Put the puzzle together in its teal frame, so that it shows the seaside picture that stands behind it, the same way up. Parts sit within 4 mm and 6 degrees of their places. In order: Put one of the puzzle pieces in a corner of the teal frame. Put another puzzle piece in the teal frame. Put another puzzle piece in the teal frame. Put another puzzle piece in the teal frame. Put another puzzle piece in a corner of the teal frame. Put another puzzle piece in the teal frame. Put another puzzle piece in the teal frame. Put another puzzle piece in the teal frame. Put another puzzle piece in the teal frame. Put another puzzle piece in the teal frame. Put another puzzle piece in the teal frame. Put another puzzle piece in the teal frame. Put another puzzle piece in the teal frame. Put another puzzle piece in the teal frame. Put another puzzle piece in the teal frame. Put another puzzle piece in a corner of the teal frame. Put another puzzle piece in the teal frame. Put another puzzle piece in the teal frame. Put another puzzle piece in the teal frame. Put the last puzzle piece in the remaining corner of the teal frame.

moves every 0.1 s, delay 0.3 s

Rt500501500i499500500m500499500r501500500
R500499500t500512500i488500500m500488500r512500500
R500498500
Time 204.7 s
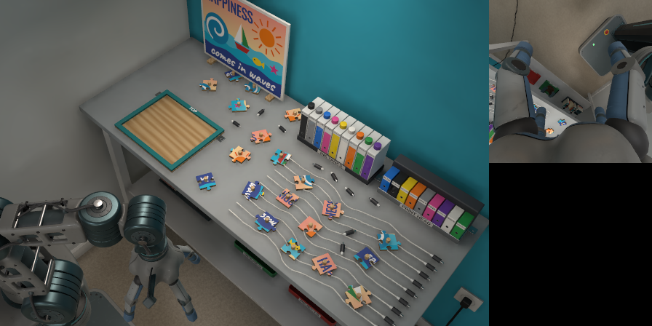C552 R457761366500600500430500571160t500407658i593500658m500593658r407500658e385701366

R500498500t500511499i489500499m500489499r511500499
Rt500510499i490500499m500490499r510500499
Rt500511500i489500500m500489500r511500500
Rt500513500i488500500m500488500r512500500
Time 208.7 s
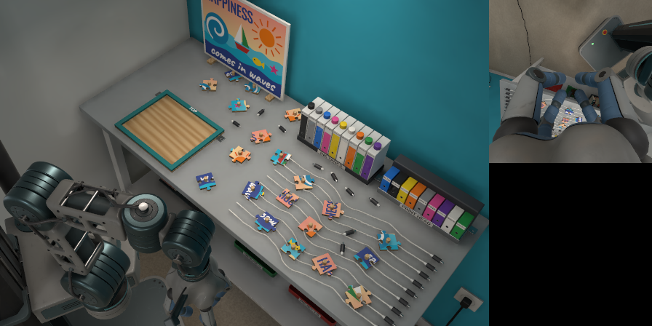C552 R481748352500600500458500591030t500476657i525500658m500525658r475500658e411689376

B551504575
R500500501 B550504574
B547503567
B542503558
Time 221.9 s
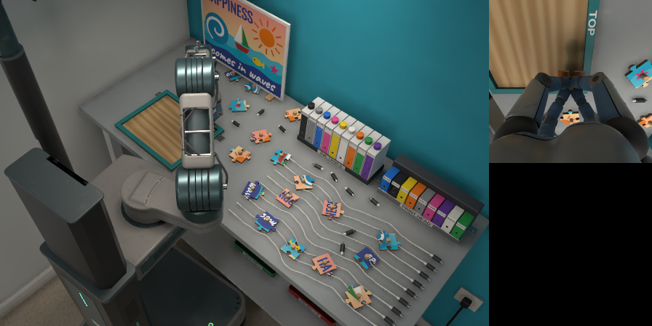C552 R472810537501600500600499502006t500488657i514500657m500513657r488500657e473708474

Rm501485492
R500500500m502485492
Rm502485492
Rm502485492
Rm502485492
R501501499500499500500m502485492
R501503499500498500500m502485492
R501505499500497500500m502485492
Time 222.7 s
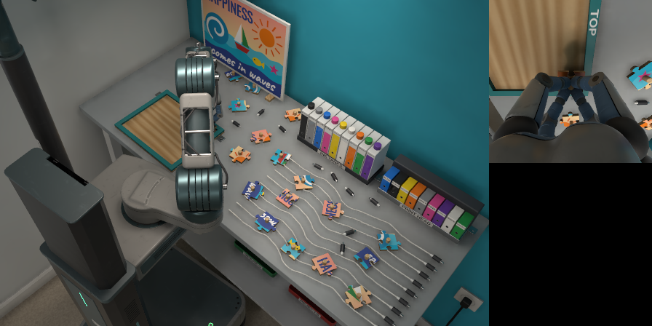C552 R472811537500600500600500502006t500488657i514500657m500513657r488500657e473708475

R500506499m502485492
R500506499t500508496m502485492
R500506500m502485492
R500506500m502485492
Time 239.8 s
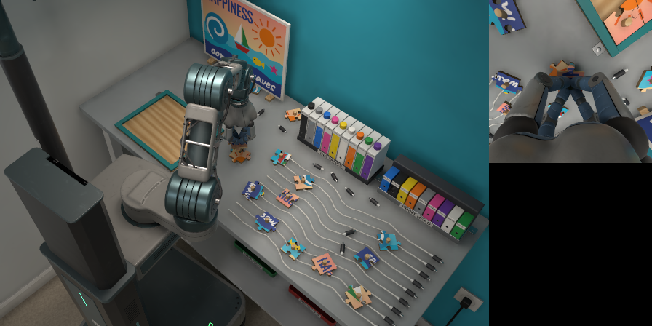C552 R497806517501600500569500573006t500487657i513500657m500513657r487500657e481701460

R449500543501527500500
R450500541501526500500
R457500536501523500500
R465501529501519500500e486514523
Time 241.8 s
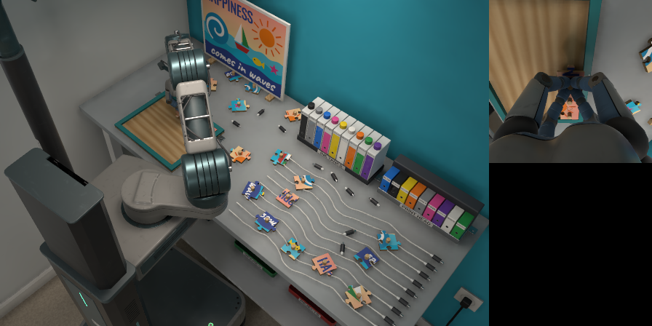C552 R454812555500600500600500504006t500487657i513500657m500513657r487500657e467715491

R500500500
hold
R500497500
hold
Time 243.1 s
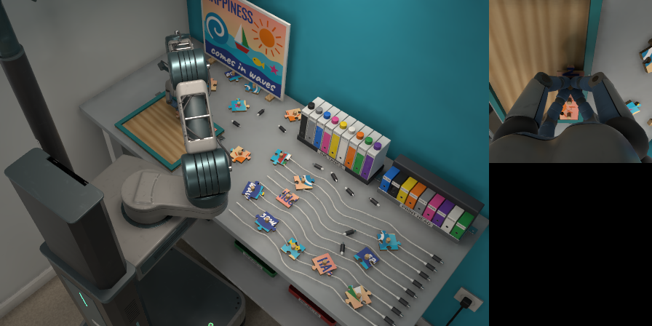C552 R454812555500600500600500504006t500487657i513500657m500513657r487500657e467715491

R500501500
R500503500
R500504500
R500505500
R500506499
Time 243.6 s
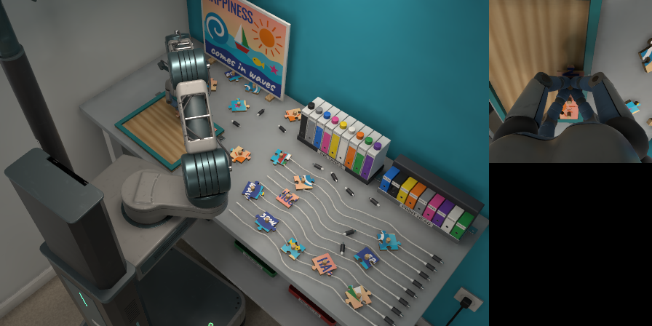C552 R454812555500600500600500504006t500487657i513500657m500512657r487500657e467715491

R500506499
R500505500
hold
hold
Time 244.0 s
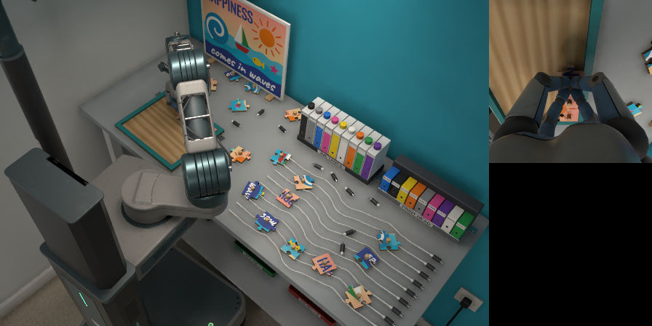C552 R454814555500600500600500504006t500487657i513500657m500512657r487500657e467716492

R500500500
hold
Rt500507497i487500493m501487493r513500493
Rt500503499i494500497m500494497r506500497
Rt500499500i501500500m500501500r499500500
Rt500497500i503500500m500503500r497500500
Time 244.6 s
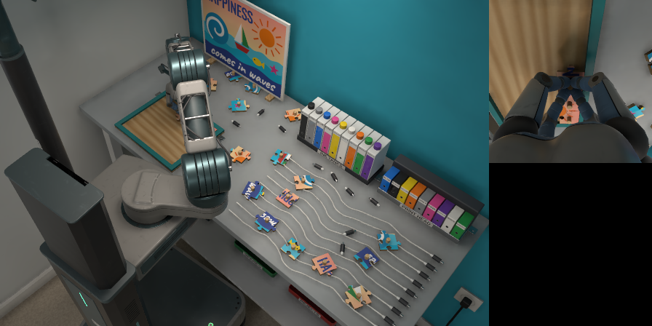C552 R454815555500600500600500504006t500487657i513500657m500512657r487500657e467716492

Rt500497500i503500500m500503500r497500500
hold
Rt500498500i502500500m500502500r498500500
R500496500t500495500i504500500m500504500r496500500
R500491500m500504500
R503487497t500497500
R507485493
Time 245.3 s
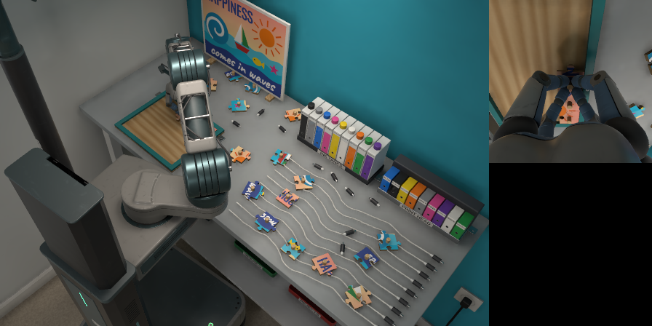C552 R454815555500600500600500504014t500484657i517500657m500516657r484500657e467716492

R514485485r499500500
R523487476499501500500
R532491466
R540496459
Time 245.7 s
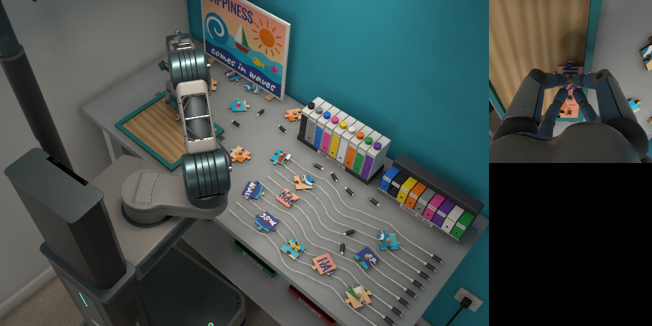C552 R455811554500600501600500504022t500479657i520500657m500520657r480500657e468714490

R544499454e513487459
R546500452
R546499452
R547500452
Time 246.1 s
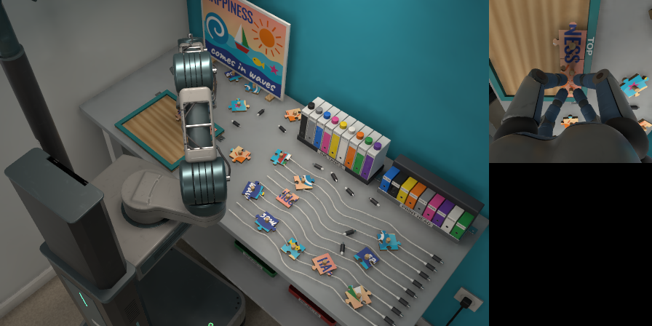C552 R467807540500600500600500503022t500479657i520500657m500520657r480500657e472707477

R547500452
R547500452
R546499452
R546500452e506498469
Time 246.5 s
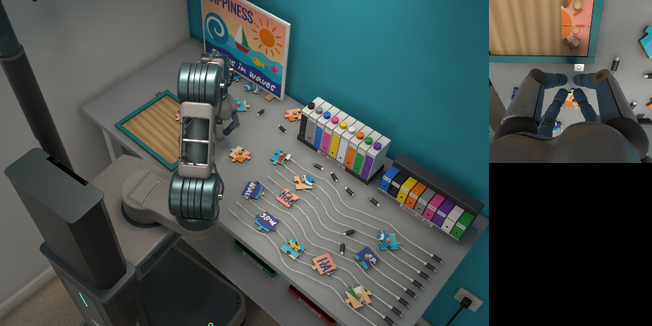C552 R486807520500600500600500504022t500479657i520500657m500520657r480500657e477701460

R546500451e506500471
R547499452500501499500
R546500453
R545500454
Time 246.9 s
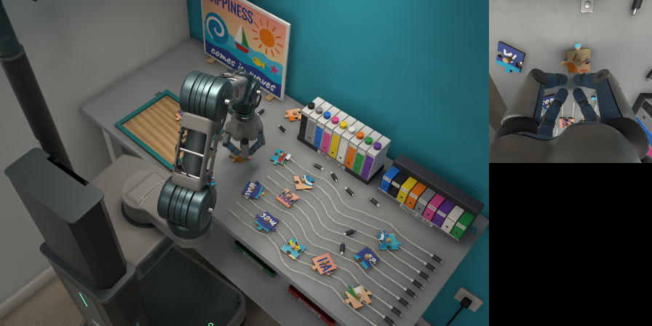C552 R505807499500600500600500504022t500479657i520500657m500520657r480500657e481698447

R540500458
R534500466
R524503476
R515506485
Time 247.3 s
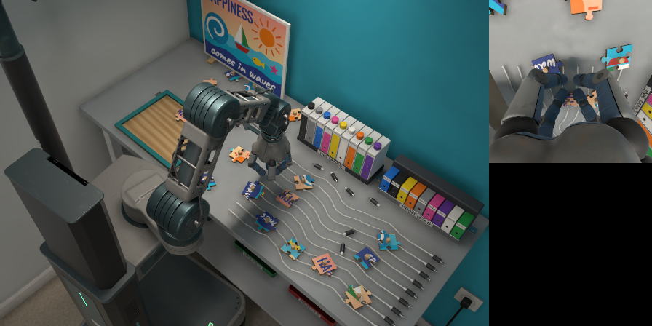C552 R524807479500600501600500503022t500479657i520500657m500520657r480500657e485698436

R507506492
hold
R500501500
hold
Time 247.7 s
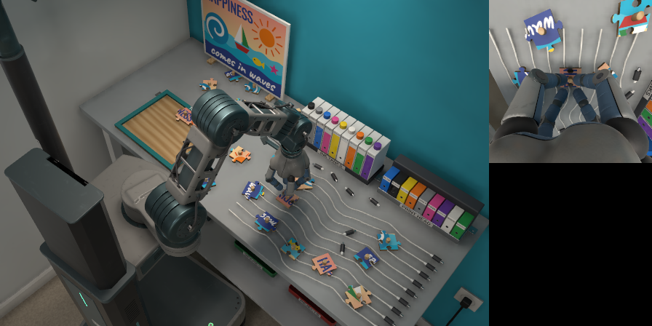C552 R535808467500600500600500503022t500479657i520500657m500520657r480500657e489699432

hold
R500507500
R500514500
R500517500t500503499i495500498m500495498r505500498
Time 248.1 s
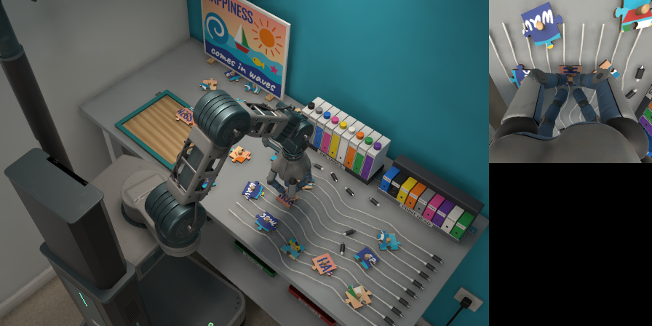C552 R536809466500600500600500503022t500479657i520500657m500520657r480500657e490699432

R500515501t500502500i498500500m500498500r502500500
R500511501t500502499i496500498m500496498r504500498
R500507500t500503501i498500501m500498501r502500501
Rt500504501i497500501m500497501r503500501
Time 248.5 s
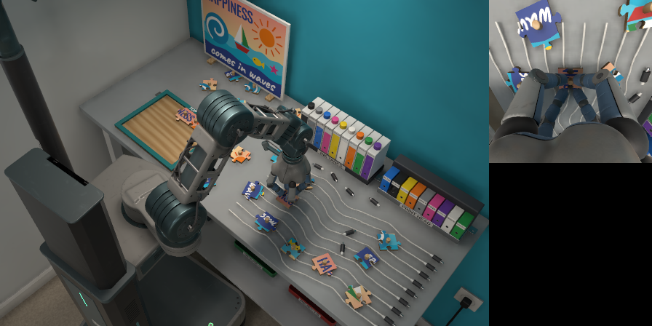C552 R536813466500600500600500503021t500480657i519500657m500519657r480500657e492701434

hold
Rt500505500i496500501m500496501r504500501
Rt500506500i495500500m500495500r504500500
Rt500502500i495500500m500499500r503500500
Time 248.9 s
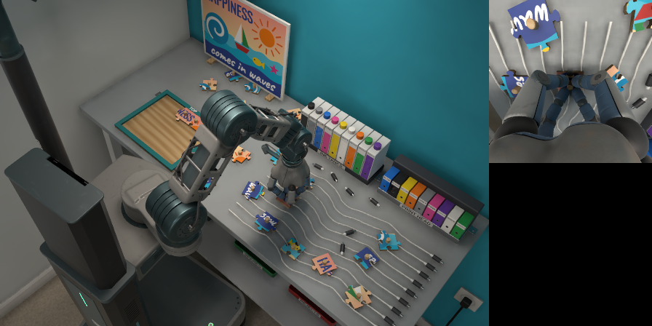C552 R536817467500600500600500503014t500483658i516500657m500516657r484500657e493702435

Rt500504498i495500497m500494497r506500497
Rt500507495i489500493m500488493r511500493
Rt500511493i485500490m500483490r516500490
Rt500510494m500484491r515500491
Rm500485492r514500492
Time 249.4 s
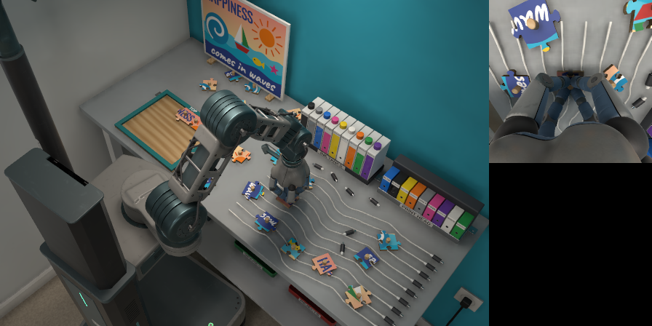C552 R536817467500600500600500503008t500487658i513500658m500514658r486500658e493702435

Ri486500492
Rt500509495
hold
R500497500
R500491500e494499497
R498484502500498500500e492496495
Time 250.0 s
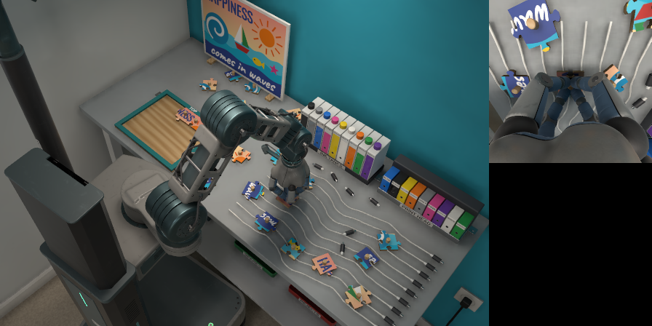C552 R536817467500600500600500503006t500487657i513500657m500513657r487500657e493702435

R494479505500495500500e489492495
R488479513500489500500e488492499
R480483521499481501500e486495503
R472490529499473501500e488495509
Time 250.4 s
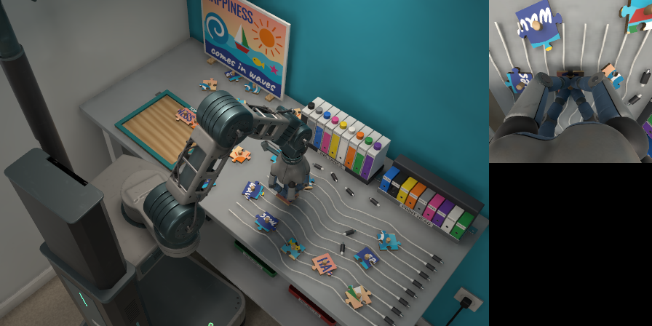C552 R535812467501600500600499505006t500487657i513500657m500513657r487500657e491701434

R465496536500466500500
R461500541500462500500
R459500542500460500500
R458500543500460501500
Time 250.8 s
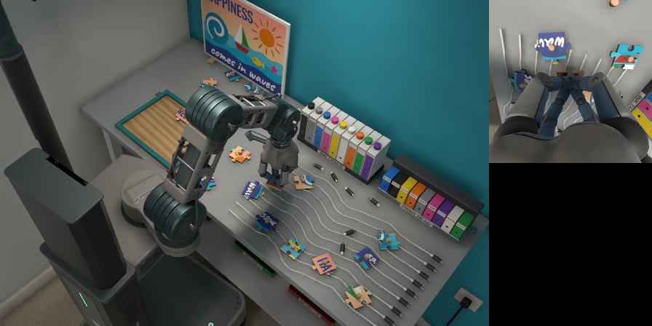C552 R526806477500600500594500535006t500487657i513500657m500513657r487500657e486698435

R458500543500460501500
R458500543500460501500
R459500543500460500500e492505526
R459500543501460500500e491507526
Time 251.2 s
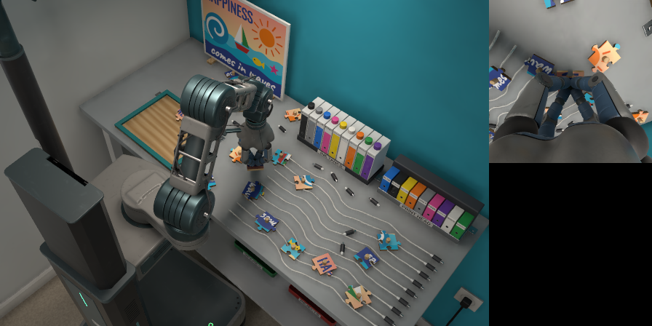C552 R509806495500600500559500581006t500487657i513500657m500513657r487500657e482697443

R458500542500460501500
R458500543500460501500
R459501543500460500500
R459500542501460500500
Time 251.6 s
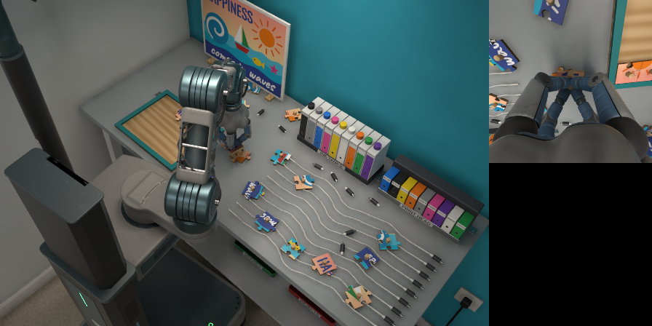C552 R492806513500600500504500600006t500487657i513500657m500513657r487500657e479699454

R459500542501460501500
R459500542500460501500e488512536
R459500543501460500500e485515536
R458500543501460500500e483516538
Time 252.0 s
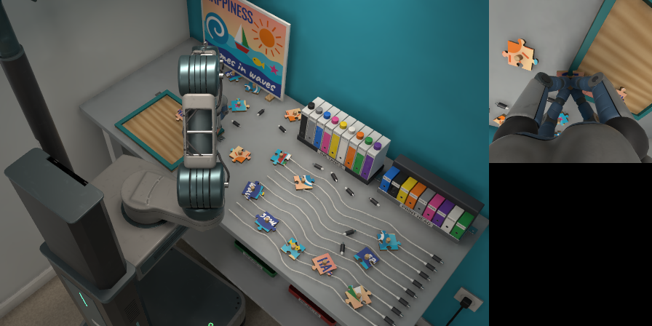C552 R475806531500600500448500585006t500487657i513500657m500513657r487500657e476702469

R459500542501461500500e483515537
R463501538501464500500m500484491
R468500532501469500500
R476501524501477500500
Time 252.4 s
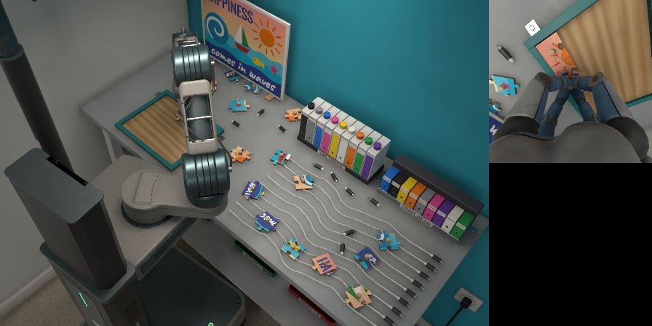C552 R458806550500600499409500542006t500487657i513500657m500513657r487500657e470707485

R485505516500485500500
R492508509500492500500
R497509503
R499509500
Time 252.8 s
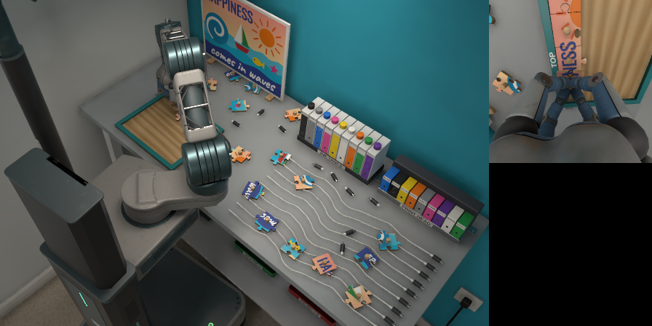C552 R446807562500600499400500503006t500487657i513500657m500513657r487500657e464712498

R500508499
R500505500
R501503500
hold
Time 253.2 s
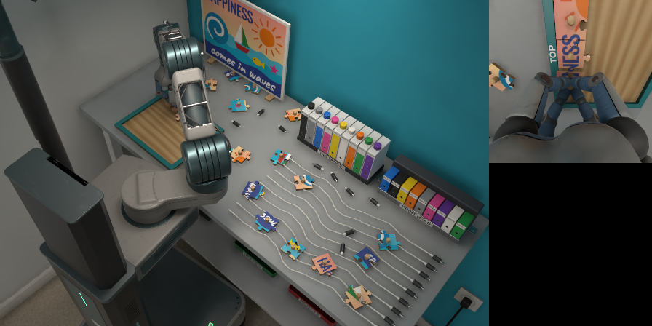C552 R444810564500600499400500498006t500487657i513500657m500513657r487500657e463715501

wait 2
R500501500
R500503500
R500505500500501500500
R500506500
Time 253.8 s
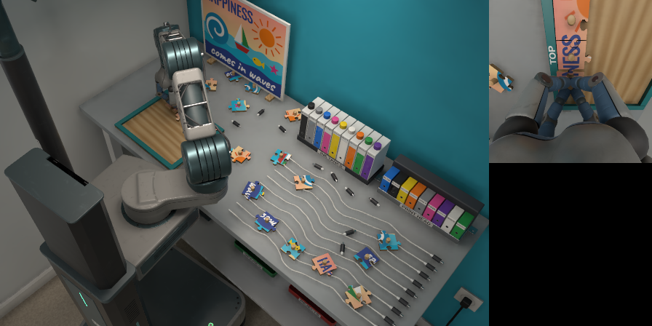C552 R444812564500600500400500498006t500487657i513500657m500513657r487500657e463715502

R500506500
R500500500t500508496
hold
hold
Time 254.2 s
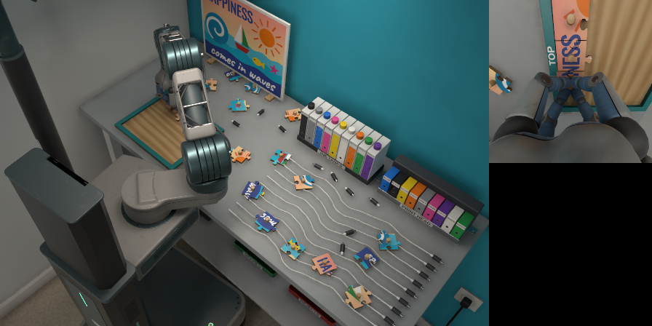C552 R444813564500600500400500499006t500487657i513500657m500513657r487500657e463716502

hold
hold
hold
R500498500
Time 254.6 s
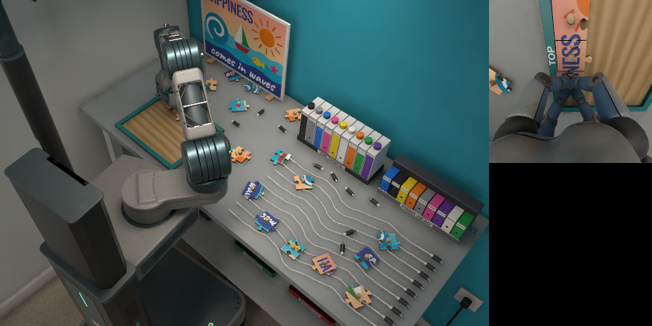C552 R444813564500600500400500499006t500487657i513500657m500513657r487500657e463716502

R500496500
hold
R500498500
hold
hold
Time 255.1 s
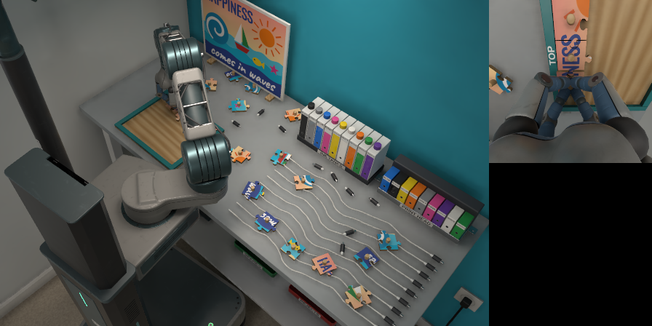C552 R444812564500600500400500499006t500487657i513500657m500513657r487500657e463716502

hold
R500501499
R499502499
R499504499
R499505500
R500506500
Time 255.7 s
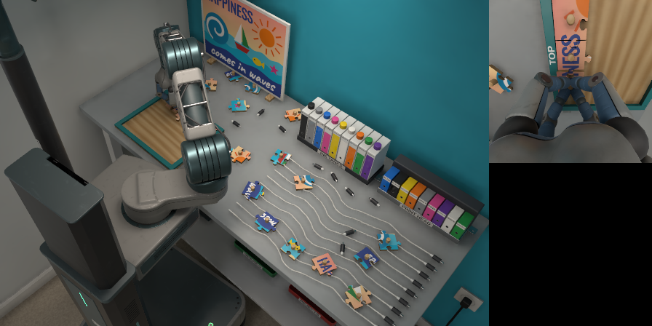C552 R444812564500600500400500499006t500487657i513500657m500513657r487500657e463715502

R500506500
R500505500
hold
hold
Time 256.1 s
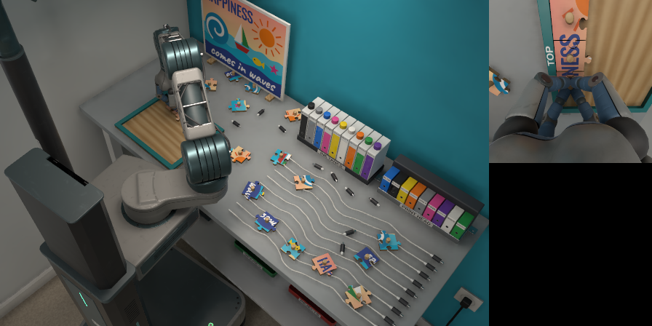C552 R444814564500600499400500499006t500487657i513500657m500513657r487500657e462716502

Rt500507496i487500493m500485491r512500493
Rt500503498i494500497m500493496r506500497
Rt500499500i501500500m500501500r499500500
Rt500498500i503500500m500503500r497500500
Rt500497500i503500500m500503500r497500500
hold
Rt500498500i502500500m500502500r498500500
R500496500t500496500i504500500m500504500r496500500
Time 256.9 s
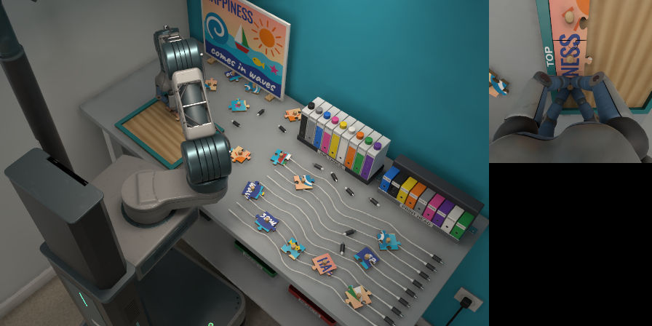C552 R444815564500600500400500499012t500485657i515500657m500515657r484500657e462717503

R501491500i504500500m500504500
R503487497
R507485491
R514485481500501500500
R523487470500503500500
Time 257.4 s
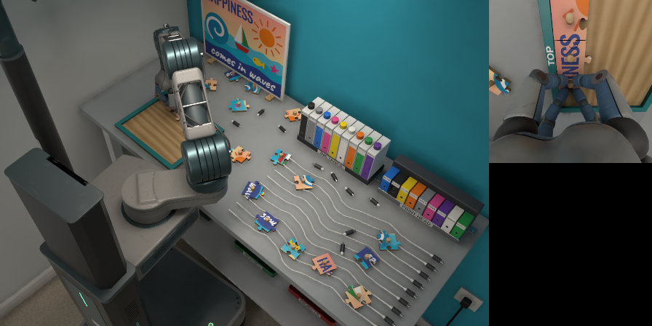C552 R444813564500600500400500499020t500480657i519500657m500519657r481500657e462716502

R532491459500504500500
R539496451500504500500
R542499445500504500500e517483451
R543500444499504500500e516484452
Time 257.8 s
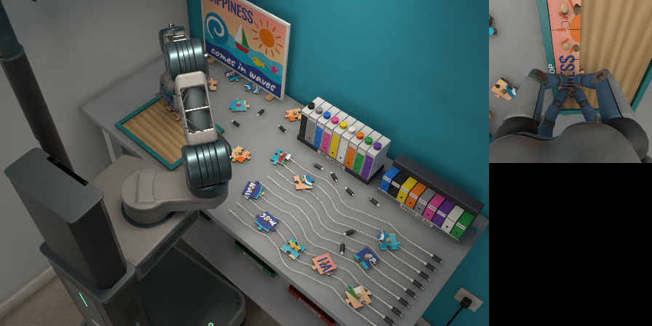C552 R451807554500600500400500502021t500480657i520500657m500520657r480500657e466710494

R543500443499505500500e514485453
R543500444499505500500e512486454
R544500443499504500500
R543500443499504500500
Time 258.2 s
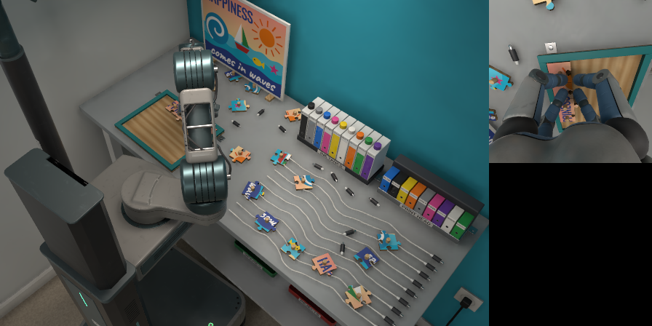C552 R468807531500600501400500508021t500480657i520500657m500520657r480500657e473702474

R543500444499505500500
R543500444500505500500
R544500444500504500500
R544500444499504499500
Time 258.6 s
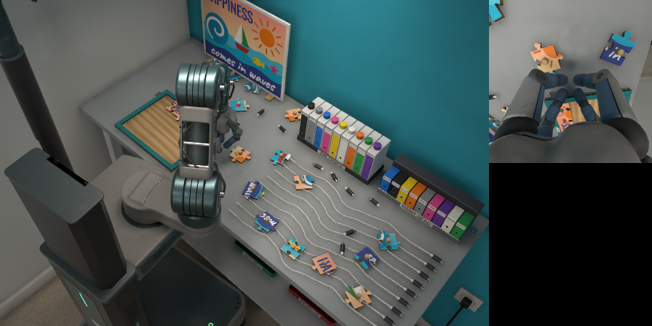C552 R486807507500600500401500514021t500480657i520500657m500520657r480500657e477696454

R543500444499505499500
R543500444499505500500
R544500444499505500500e502502475
R544500444499505499500
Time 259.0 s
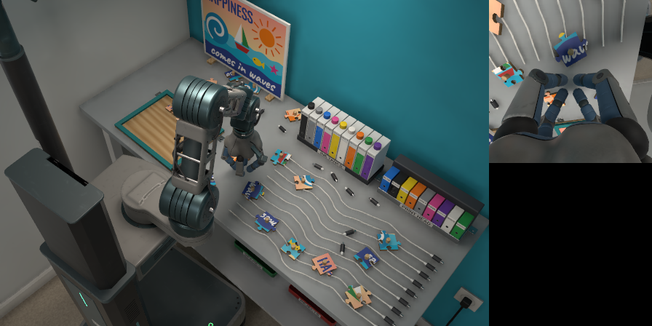C552 R504807483500600501402500521021t500480657i520500657m500520657r480500657e479693438

R543499443500504499500
R544499444500504499500
R544500444499505500500
R543500444499505500500
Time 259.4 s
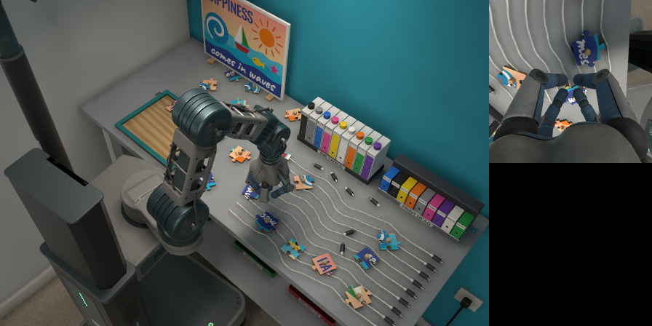C552 R522807459500600500404500528021t500480657i520500657m500520657r480500657e480693427

R543500445500504499500
R542500445500504499500e520513480
R538500450499504499500e520514482
R532500458499504499500e518512485
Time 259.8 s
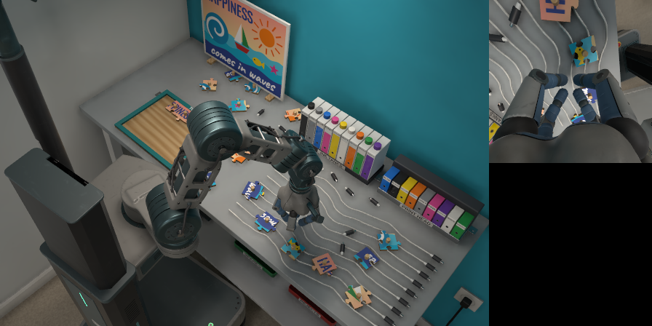C552 R540807435499600500406499534021t500480657i520500657m500520657r480500657e486695419

R524503471499503499500
R515507481
R508506490
R503503497
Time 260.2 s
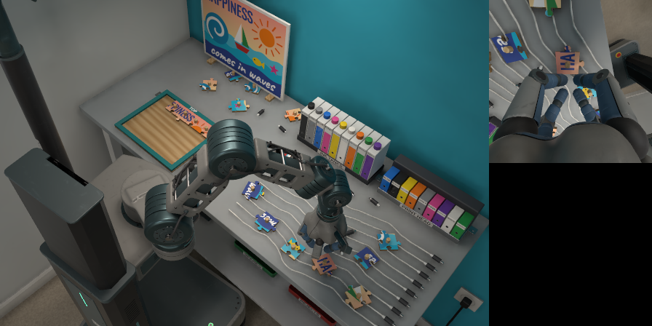C552 R555807415499600500408499539021t500480657i520500657m500520657r480500657e495700411

hold
hold
hold
R500507500
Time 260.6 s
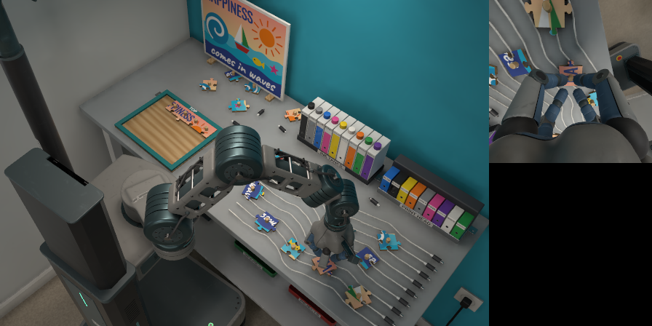C552 R558809411500600500408500539021t500480657i520500657m500520657r480500657e498703410

R500514500
R500517500t500503499i495500498m500495498r505500498
R500515500t500502500i498500500m500498500r502500500
R500510500t500502499i496500498m500496498r503500498
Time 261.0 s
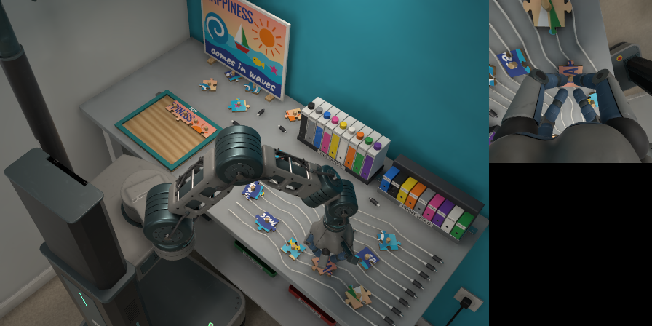C552 R557811411500600500408500539021t500480657i520500657m500520657r480500657e499703410

R500507501t500502501i498500501m500498501r502500501
R500503501t500503501i497500501m500497501
hold
Rt500504501i496500501m500496501r503500501
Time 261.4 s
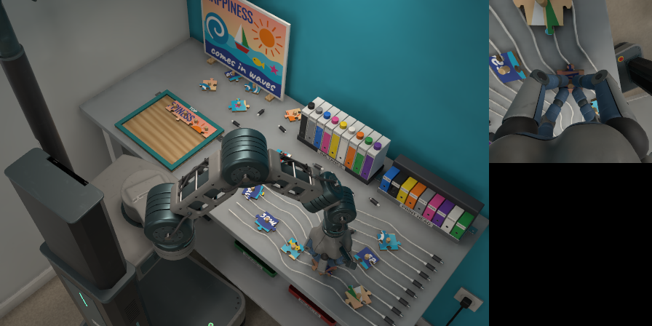C552 R557816411500600500408500539016t500482656i517500656m500517656r483500656e501705410

Rt500505500i495500500m500495500r504500500
Rt500506500i499500500m500497500r504500500
Rt500502499i498500499r501500500
Rt500505497i492500496m500492496r506500497
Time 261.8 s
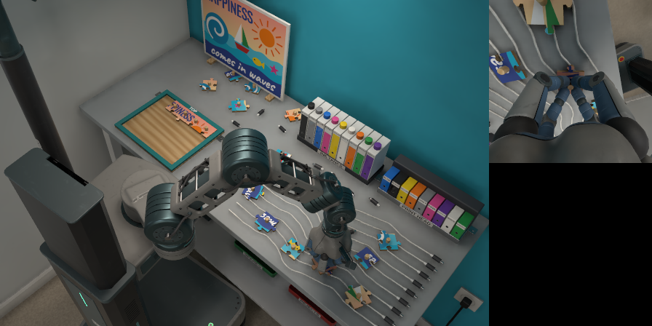C552 R557817411500600500408500539010t500486658i515500658m500514658r485500657e502706410

Rt500509494i485500492m500486492r512500493
Rt500511493i483500490m500483490r515500491
Rt500511494i484500491
hold
hold
